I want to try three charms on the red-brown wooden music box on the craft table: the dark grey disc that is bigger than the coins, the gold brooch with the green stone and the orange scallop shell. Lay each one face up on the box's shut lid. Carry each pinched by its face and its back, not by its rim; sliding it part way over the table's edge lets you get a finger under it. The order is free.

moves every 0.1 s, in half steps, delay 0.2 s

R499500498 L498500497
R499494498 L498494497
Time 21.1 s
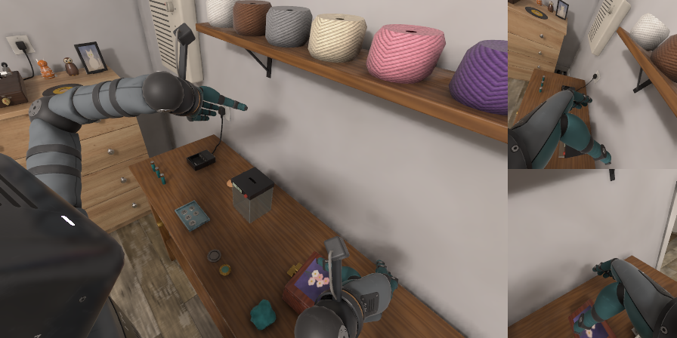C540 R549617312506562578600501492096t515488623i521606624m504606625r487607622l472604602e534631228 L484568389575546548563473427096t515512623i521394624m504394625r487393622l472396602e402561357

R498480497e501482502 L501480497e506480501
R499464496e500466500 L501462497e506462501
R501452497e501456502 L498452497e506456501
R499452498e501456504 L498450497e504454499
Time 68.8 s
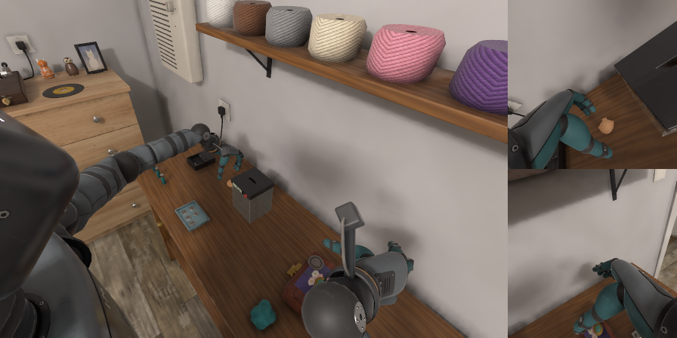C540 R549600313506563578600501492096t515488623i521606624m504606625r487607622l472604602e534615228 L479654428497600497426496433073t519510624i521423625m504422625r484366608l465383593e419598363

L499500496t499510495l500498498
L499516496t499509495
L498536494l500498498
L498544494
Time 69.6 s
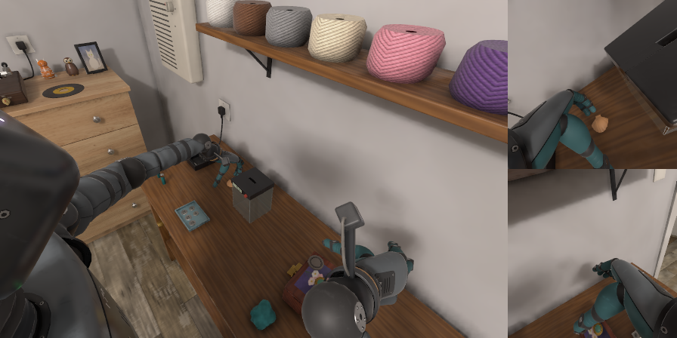C540 R549600313506563578600501492096t515488623i521606624m504606625r487607622l472604602e534615228 L479664428497600497426496433093t517530615i521423625m504422625r484366608l465380590e423602362

L498516494
L495508492
L490500488
L486496485
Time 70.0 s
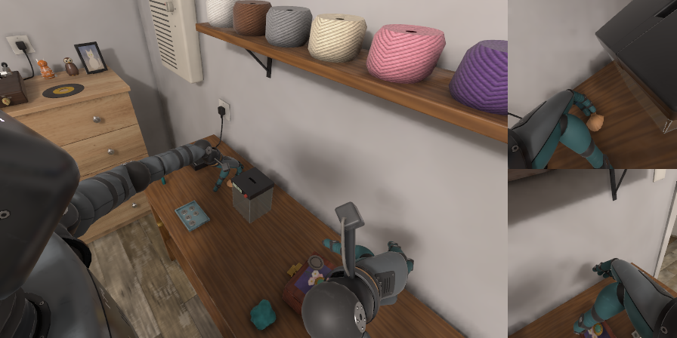C540 R549600313506563578600501492096t515488623i521606624m504606625r487607622l472604602e534615228 L479669428497600497426496433093t517530615i521423625m504422625r484366608l465380590e425604361

L485498484500502500500
L481498482500506500500
L479498478500512500500
L473498477500520500500
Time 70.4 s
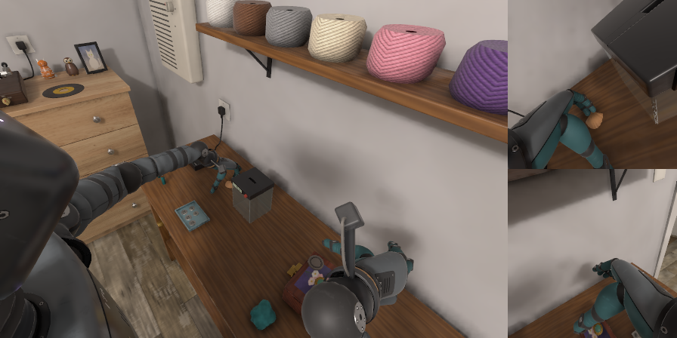C540 R549600313506563578600501492096t515488623i521606624m504606625r487607622l472604602e534615228 L476669426497600498425497434093t517530615i521423625m504422625r484366608l465380590e420604361

L469498477500528500500
L465498480500532500500
L464498481500532500500
L466498484500528500500
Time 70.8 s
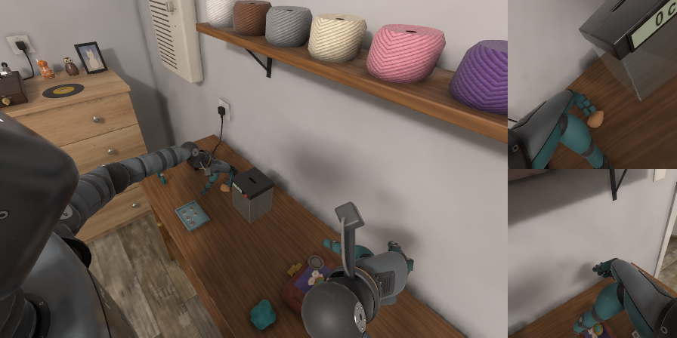C540 R549600313506563578600501492096t515488623i521606624m504606625r487607622l472604602e534615228 L470669422497600498415497448093t517530615i521423625m504422625r484366608l465380590e412604360

L467498486500520500500
L462498486500510500500
L460498486500504500500
L458498487
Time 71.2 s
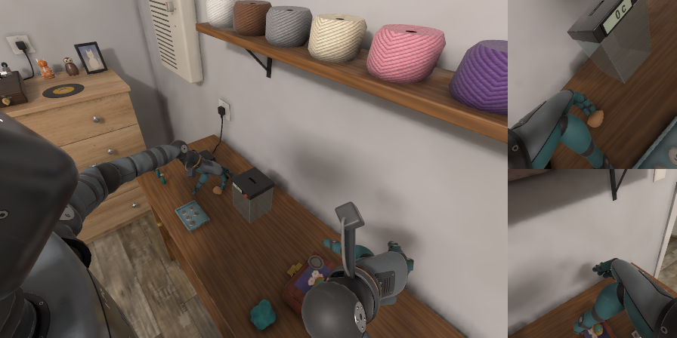C540 R549600313506563578600501492096t515488623i521606624m504606625r487607622l472604602e534615228 L462669419497600499407497464093t517530615i521422625m504422625r484366608l465380590e408604359

L458498487e469486496
L458498487
L456498488
L456498488
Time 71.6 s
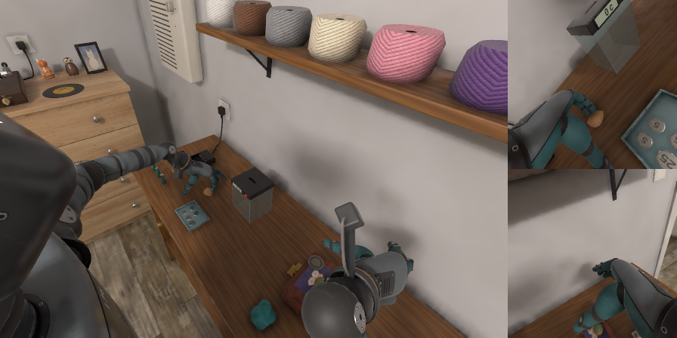C540 R549600313506563578600501492096t515488623i521606624m504606625r487607622l472604602e534615228 L453669417497600499406497465093t517530615i521422625m504422625r484366608l465380590e399601358

L458498487
L459500484
L459500484500498500500
L459500481500490500500
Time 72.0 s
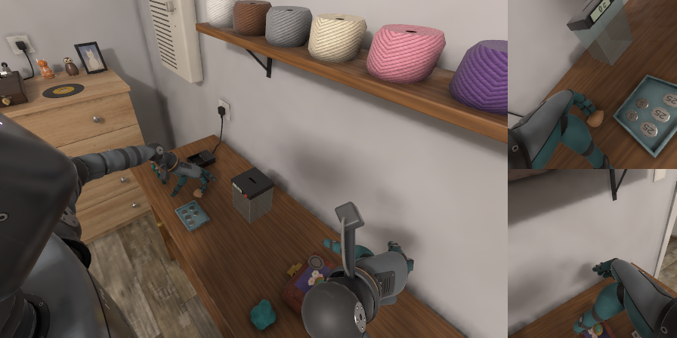C540 R549600313506563578600501492096t515488623i521606624m504606625r487607622l472604602e535615228 L444669415497600499406497465093t517530615i521422625m504422625r484366608l465380590e392597356

L460498479500482500500m499501500
L462498475500480500500
L464498474500482500500
L466498474500486500500
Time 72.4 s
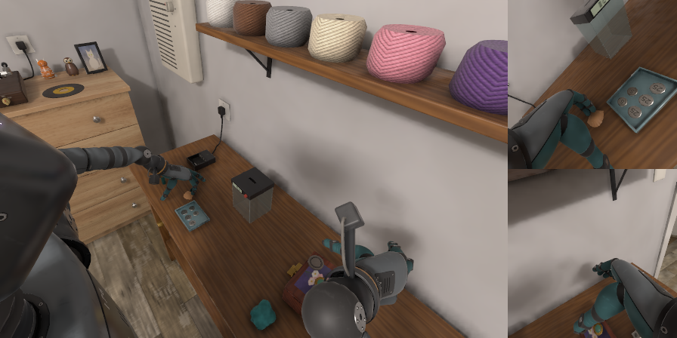C540 R549600313506563578600501492096t515488623i521606624m504606625r487607622l472604602e535615228 L435669411497600499410497456093t517530615i521422625m504422625r484366608l465380590e385590354

L468498473500488500500m501500500
L470498476500488500500m502499500
L472496480500488500500m502499501
L478496481499488498500
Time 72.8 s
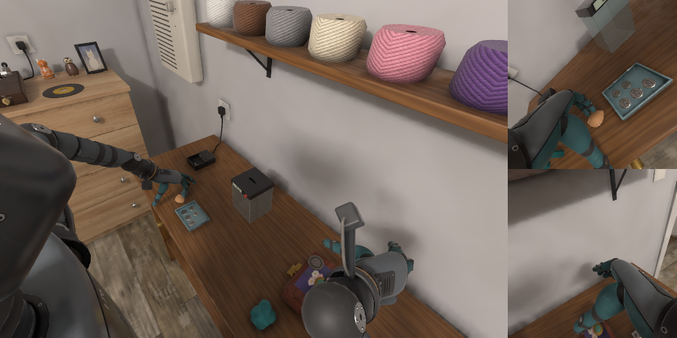C540 R549600313506563578600501492096t515488623i521606624m504606625r487607622l472604602e535615228 L428670407497600499416497446093t517530615i521422625m504422625r484366608l465380590e384576355

L487498484497492499500
L493500490m499501499
hold
Lm498501499
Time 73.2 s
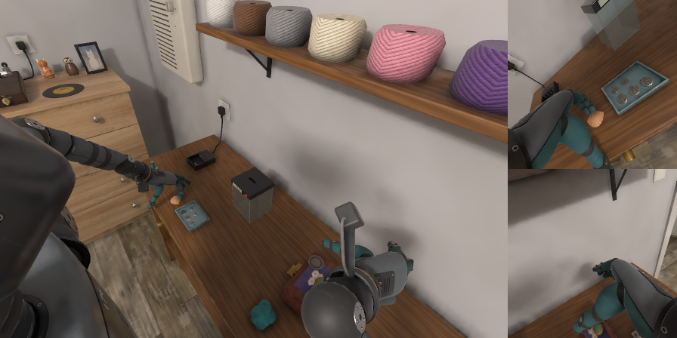C540 R549600313506563578600501492096t515488623i521606624m504606625r487607622l472604602e535615228 L425669404498600498419497441094t517530615i521422625m505421626r484366608l465380590e382572354

hold
hold
L495498496m501500500
L494498494
hold
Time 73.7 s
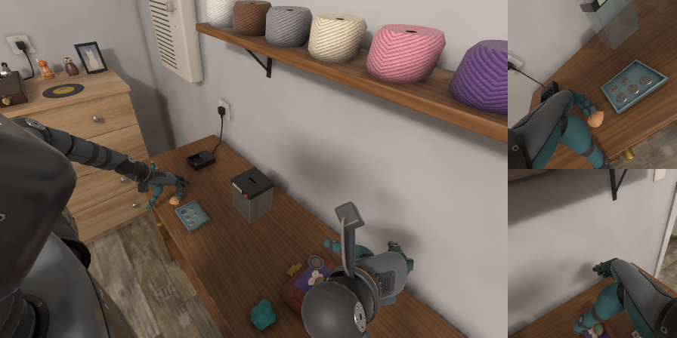C540 R549600313506563578600501492096t515488623i521606624m504606625r487607622l472604602e535615228 L425669404497600498419496441093t517530615i521422625m503423625r484366608l465380590e382572354

hold
hold
L495500492503492498500
L492500488505484497500
L492500484504480495500m499500501
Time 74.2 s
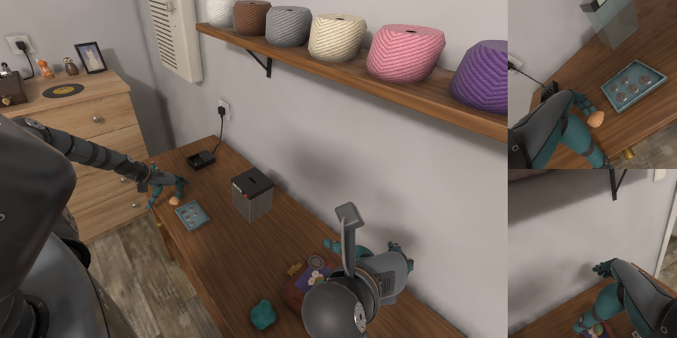C540 R549600313506563578600501492096t515488623i521606624m504606625r487607622l472604602e535615228 L425669404497600498419496441093t517530615i521422625m504423625r484366608l465380590e382572354

L491502482504476495500
L491502482506476494500
L487502487508484495500
L489502490508492495500m501500499
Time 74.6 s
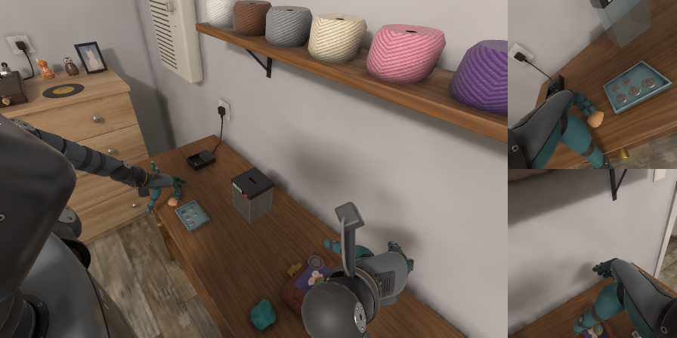C540 R549600313506563578600501492096t515488623i521606624m504606625r487607622l472604602e535615228 L424669402500600501429501429093t517530615i521422625m504422626r484366608l465380590e379571352

L493504490506494494500
L493504490506494494500
L493504490506492494500
L489502490509494492500m499501501
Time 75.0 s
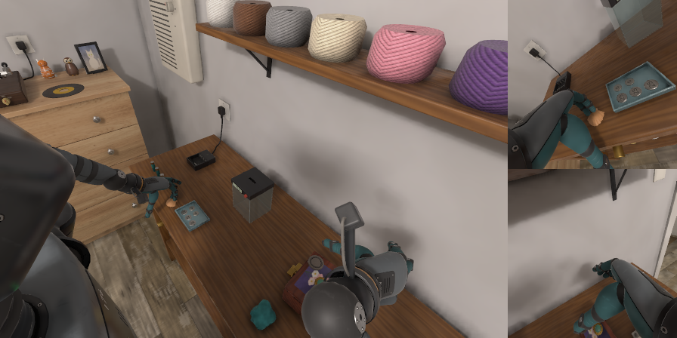C540 R549600313506563578600501492096t515488623i521606624m504606625r487607622l472604602e535615228 L422670400505600507436508423093t517530615i521422625m504422625r484366608l465380590e374574347

L488506489513500491500
L489510490515500490500e488526482
L488510489517500489500e506506506
L487510487521504484500m501501499e528484536
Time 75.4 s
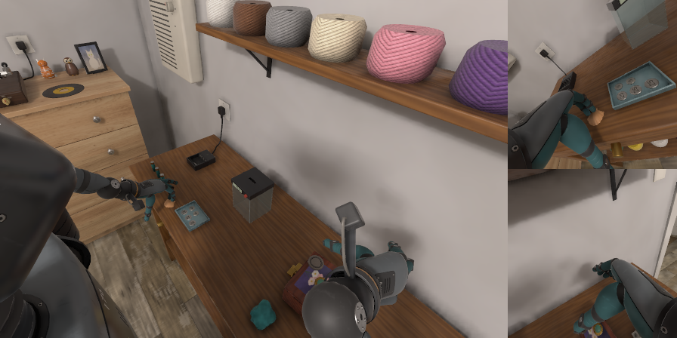C540 R549600313506563578600501492096t515488623i521606624m504606625r487607622l472604602e535615228 L421671399511598515440518422093t517530615i521422625m504422626r484366608l465380590e369579341

L486512483523506480500i499502501m502501499
L487512480524506477500i499503501m502500499
L482514480526506478500i499504500
L484514482523506480500i500504499m500500499
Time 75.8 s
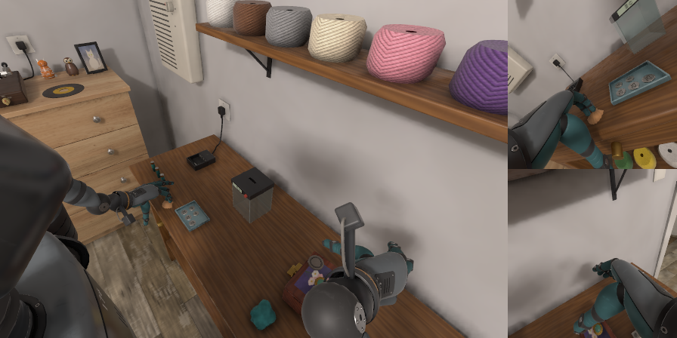C540 R549600313506563578600501492096t515488623i521606624m504606625r487607622l472604602e534615228 L419672397523593530442537428094t517530615i521421626m504422625r484366608l465380590e373578347

L485512484518504484500i500502499m499500500
L485508484513502491500i501500499m498500500
L486506485m499500501e504520499
L487502487502500499500i502501500e495508496
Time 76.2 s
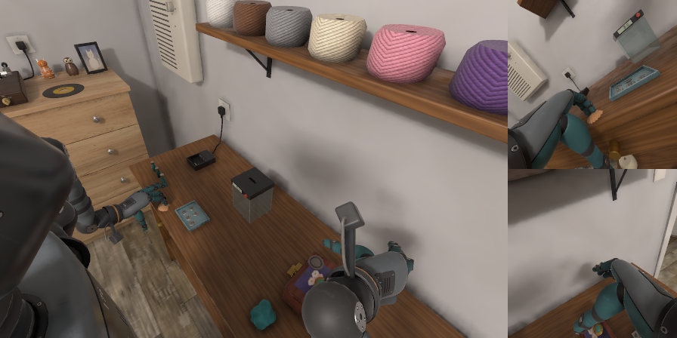C540 R549600313506563578600501492096t515488623i521606624m504606625r487607622l472604602e534615228 L416674395539581543447558438093t517530615i520423626m505422624r484366608l465380590e387586356

L488498489i501502500e491500494
L494490494i500503500
L499480498502500499500i499504500
L503478498509500492500i499501500
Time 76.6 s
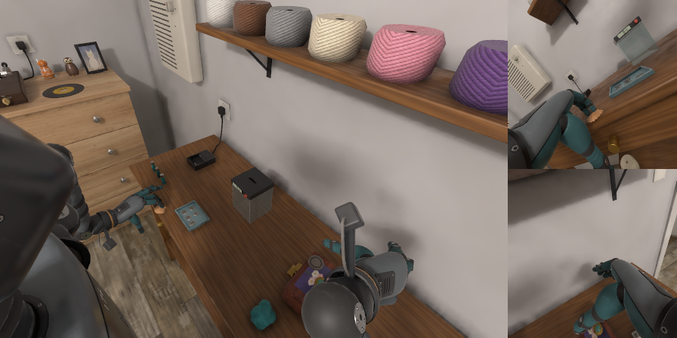C540 R549600313506563578600501492096t515488623i521606624m504606625r487607622l472604602e534615228 L413674392540579545448561440094t517530615i522422625m504422625r484366608l465380590e386588356

L502486496519500485500i499499500e509528499
L501492494523500480500i500498500e519552500
L500496493525500479500e520558494
L503496493521500481500i500499500
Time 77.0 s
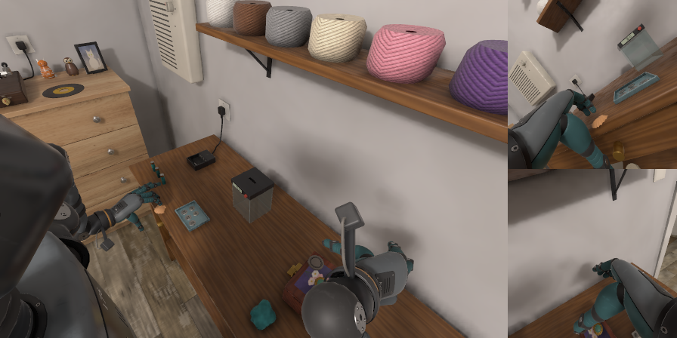C540 R549600313506563578600501492096t515488623i521606624m504606625r487607622l472604602e534615228 L413670392545574551451568445092t517530615i521424625m504422625r484366608l465380590e386589355

L500496493516500487500
L501498497507500493500
hold
hold
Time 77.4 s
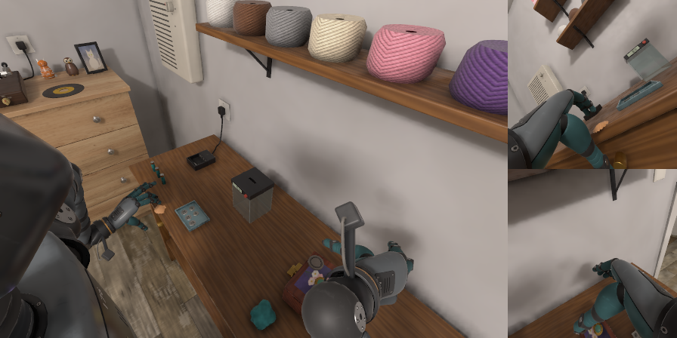C540 R549600313506563578600501492096t515488623i521606624m504606625r487607622l472604602e534615228 L414669392554558561461581457093t517530615i521423625m504422625r484366608l465380590e389599354

hold
hold
hold
L502500499
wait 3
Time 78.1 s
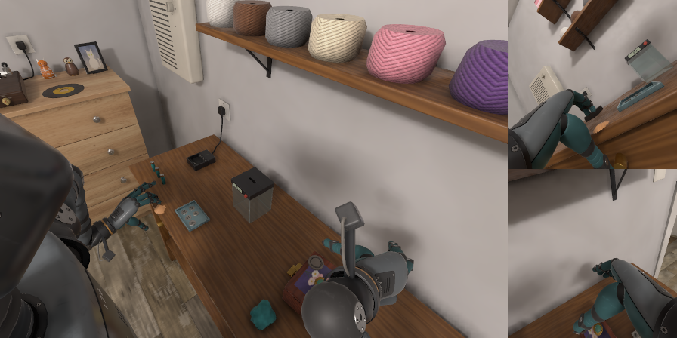C540 R549600313506563578600501492096t515488623i521606624m504606625r487607622l472604602e534615228 L414669392554557561462582457093t517530615i521423625m504422625r484366608l465380590e389600353

Lt503497502i501504501m500504501r501505504l502504504
Lt502488506i502504501
Lt501486507m500504501
Lt500487506i500504501m500505501r500502501l501502502
Lt500492503m500505500
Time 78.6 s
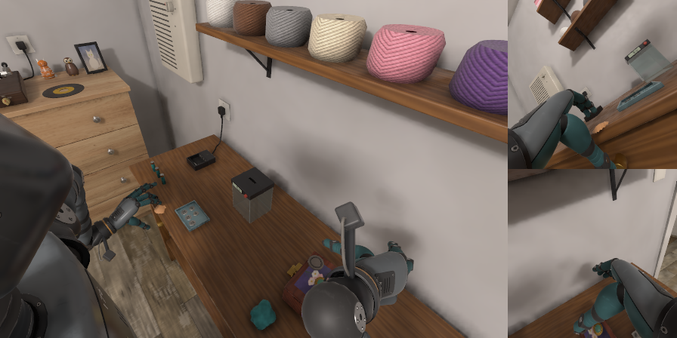C540 R549600313506563578600501492096t515488623i521606624m504606625r487607622l472604602e534615228 L414669392554557561462582457082t519523619i523426626m504426626r485371612l467384593e389600353

Li500504500m500506499r500501500
Li500504501m500506499
Li500504500m500506499l500499499
Li499504500m500505499
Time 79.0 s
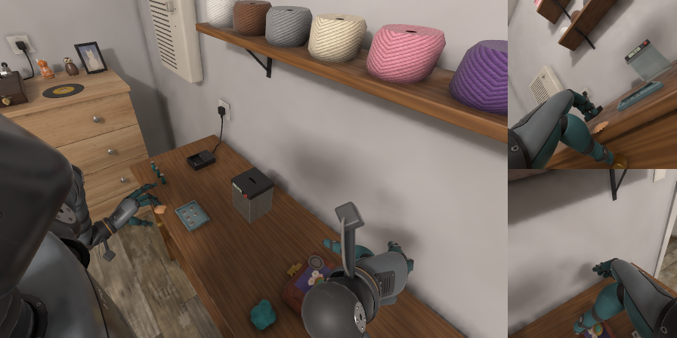C540 R549600313506563578600501492096t515488623i521606624m504606625r487607622l472604602e534615228 L414669392554557561462582457067t519513623i523430627m504432626r485373612l467385595e390600353

Li499504500l499499499
Li500504500m500501500
Li500505500l499498498
Lt500503499i499500499m500504500
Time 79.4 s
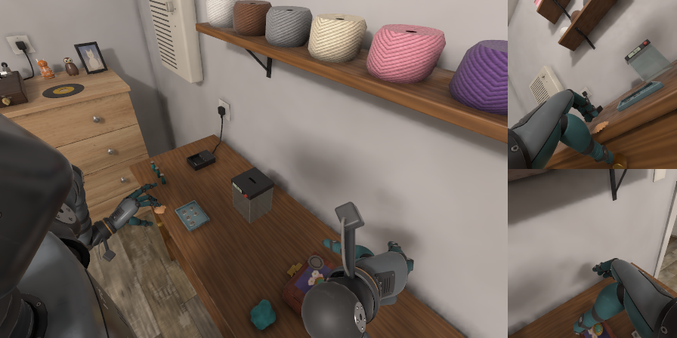C540 R549600313506563578600501492096t515488623i521606624m504606625r487607622l472604602e534615228 L414669392554557561462582457061t519512623i522435627m504438625r485373612l467385595e390600353

Lt501511496i499505499
Li499505499
Lt501508497i500505499
Lt500505497
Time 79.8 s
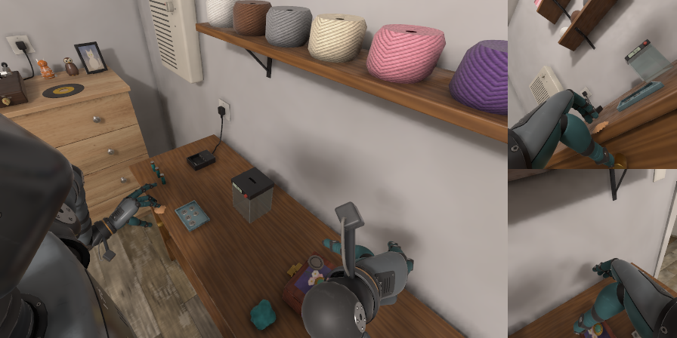C540 R549600313506563578600501492096t515488623i521606624m504606625r487607622l472604602e534615228 L414669392554557561462582457064t520519621i521440627m504441625r485373612l467385595e389600353

hold
Lt499504498
Lt500499501
hold
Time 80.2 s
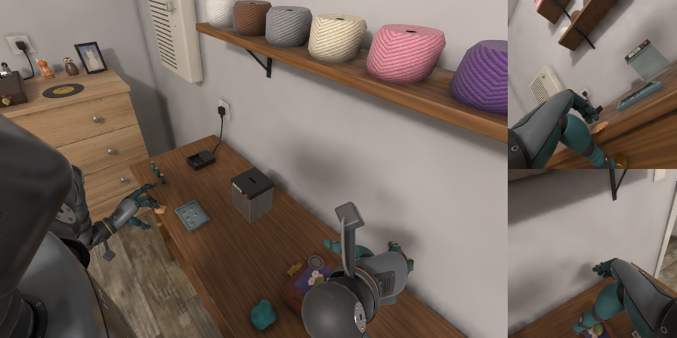C540 R549600313506563578600501492096t515488623i521606624m504606625r487607622l472604602e534615228 L414669392554557561462582457067t520525618i521443626m504442625r485373612l467385595e389600353

Lt500501500
hold
hold
L508496505495500503500
L517494511488500508500e486464507
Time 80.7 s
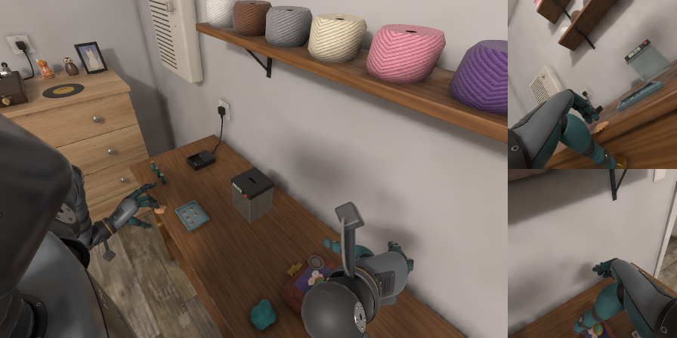C540 R549600313506563578600501492096t515488623i521606624m504606625r487607622l472604602e534615228 L414669392554557561462582457064t520521620i521443626m504442625r485373612l467385594e389600353

L523494516482500509500e480450506
L526494519479500511500e478448503
L524496515480502510500
L518500510486502507500
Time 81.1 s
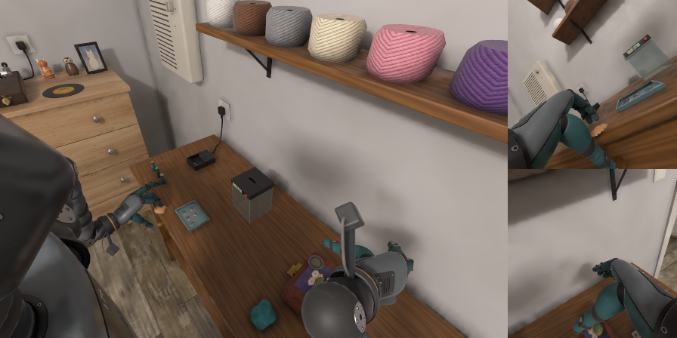C540 R549600313506563578600501492096t515488623i521606624m504606625r487607622l472604602e534615228 L417669394551565556458576450067t520525618i521443626m504442625r485373612l467385594e387593354

L509508503493500504500
L503512501498500501500
L499514498
L498512497500500500500l500499499
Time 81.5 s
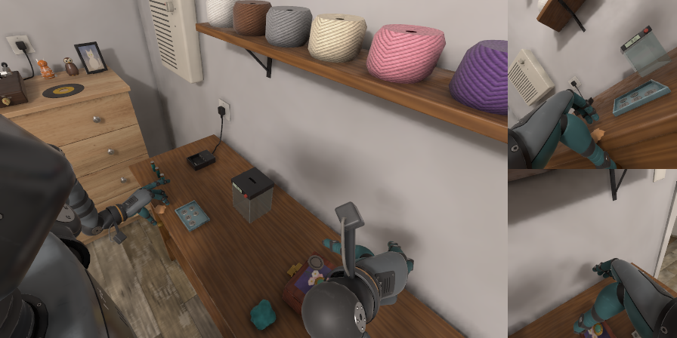C540 R549600313506563578600501492096t515488623i521606624m504606625r487607622l472604602e534615228 L421669397547574548454567442067t520525618i521443626m504442625r485373612l467385594e384587355

L496508493
L492500491
L490498492
L490498492
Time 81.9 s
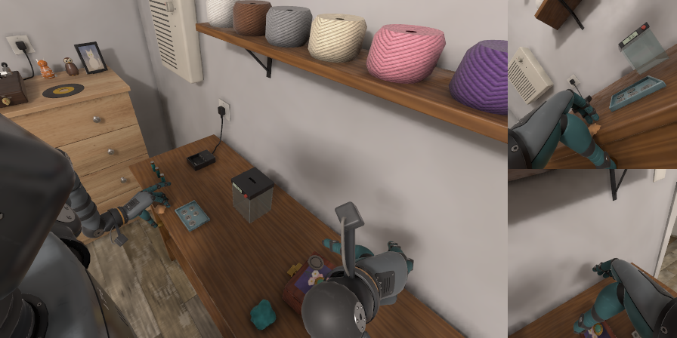C540 R549600313506563578600501492096t515488623i521606624m504606625r487607622l472604602e534615228 L421672397547574548454567442068t520525618i521443626m504442625r485373612l467385594e386590355

L491500489
L491500489
L492498491
L492498491
